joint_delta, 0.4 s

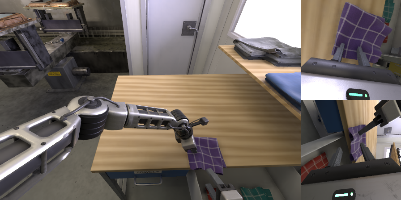R joints 7 64 -90 126 -57 -69 20, 261 -218 830, 85 8 -52, 51 5 86, 56. L joints 69 -10 -111 59 -89 39 -22, 401 -194 818, 0 -47 -88, -100 1 0, 39. Torso joints 483. Base. Head 0 43. Camera 122 0 1361, 73 0 -68, 0 -100 0

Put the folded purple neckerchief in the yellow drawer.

R465491520432473443598499 L498499500496501501498500 B500500500
